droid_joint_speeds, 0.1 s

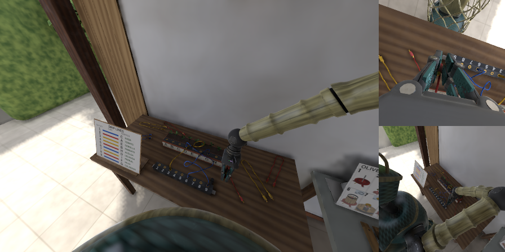R joints 122 14 37 120 -48 -45 64, 502 -17 219, -34 0 -94, 1 100 0, 12. Torso joints 807. Base. Head 23 42. Camera 128 32 863, 69 29 -66, 39 -92 0

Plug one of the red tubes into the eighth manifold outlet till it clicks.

[0.10, -0.58, 0.07, 0.21, -0.63, 0.61, 1.06, 1.00, -0.007, 0.000, 0.000, 0.00, 0.00, 0.00]
